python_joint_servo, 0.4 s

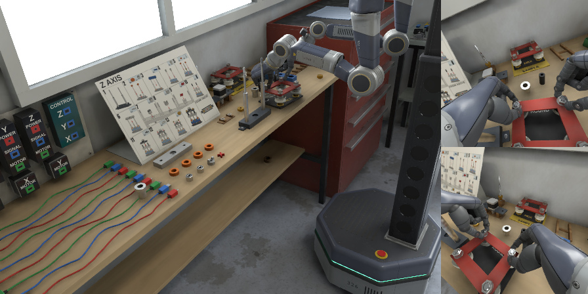R joints -43 7 23 89 20 -53 15, 460 51 79, -9 52 -85, 99 17 0, 4, tips 14 32 124, 16 59 126, 7 44 63, -9 41 57, -21 41 52. L joints -44 -2 44 101 11 -60 14, 473 158 79, 5 -31 -95, -99 -17 0, 4, tips 15 -33 125, 15 -60 126, 7 -44 64, -10 -41 57, -21 -40 52. Torso joints 670. Base. Camera -336 1414 698, 56 -65 -51, -79 -61 -8
right.servo_j([-0.756, 0.125, 0.400, 1.547, 0.345, -0.920, 0.257])
right.gripper.move(0.004)
right.move_thumb(0.014, 0.032, 0.124)
right.move_index(0.016, 0.059, 0.126)
right.move_middle(0.007, 0.044, 0.063)
right.move_ring(-0.009, 0.041, 0.057)
right.move_little(-0.021, 0.041, 0.052)
left.servo_j([-0.764, -0.034, 0.767, 1.766, 0.190, -1.045, 0.242])
left.gripper.move(0.004)
left.move_thumb(0.015, -0.033, 0.125)
left.move_index(0.015, -0.060, 0.126)
left.move_middle(0.007, -0.044, 0.064)
left.move_ring(-0.010, -0.041, 0.057)
left.move_little(-0.021, -0.040, 0.052)
torso.move(0.670)
base.move(0.000, 0.000, 0.000)

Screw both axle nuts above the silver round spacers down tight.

right.servo_j([-0.714, 0.162, 0.405, 1.509, 0.436, -0.979, 0.097])
right.gripper.move(0.007)
right.move_thumb(0.014, 0.030, 0.124)
right.move_index(0.015, 0.062, 0.126)
right.move_middle(0.007, 0.044, 0.064)
right.move_ring(-0.009, 0.042, 0.057)
right.move_little(-0.021, 0.041, 0.053)
left.servo_j([-0.784, -0.055, 0.726, 1.779, 0.079, -1.028, 0.434])
left.gripper.move(0.006)
left.move_thumb(0.015, -0.031, 0.125)
left.move_index(0.015, -0.062, 0.126)
left.move_middle(0.007, -0.044, 0.065)
left.move_ring(-0.010, -0.041, 0.058)
